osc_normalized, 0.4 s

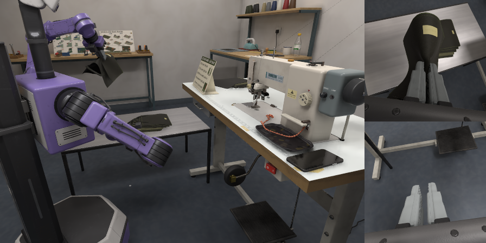R 391 -163 560, 68 -36 -64, -47 -88 0, 13. L 387 184 993, 52 37 -77, 58 -81 0, 8. Base. Camera -213 -988 1127, 66 65 -38, 70 -72 -1

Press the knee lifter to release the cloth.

[0.000, 0.000, 0.000, 0.000, 0.000, 0.000, 0.72, 0.070, 0.325, -0.294, -0.005, 0.012, 0.044, 0.88, 0.000, 0.000, 0.000]
